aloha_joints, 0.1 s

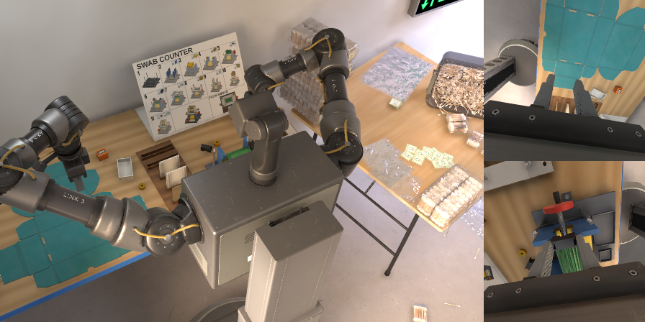R joints 102 34 -117 120 -67 -1 83, 449 -239 129, 0 0 -100, -100 -1 0, 39. L joints 138 53 -126 127 -78 25 66, 410 369 312, 0 0 -100, 100 -3 0, 32. Torso joints 745. Base. Camera -603 486 1557, 54 -35 -77, -49 -87 5
[2.415, 0.925, -2.201, 2.213, -1.354, 0.428, 1.144, 0.29, 1.781, 0.590, -2.047, 2.087, -1.176, -0.021, 1.442, 0.35, 0.745, 0.000, 0.000, 0.000]

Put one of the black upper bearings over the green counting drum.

[2.412, 0.922, -2.202, 2.208, -1.353, 0.428, 1.143, 0.29, 1.766, 0.588, -2.051, 2.074, -1.170, -0.033, 1.432, 0.00, 0.745, 0.000, 0.000, 0.001]
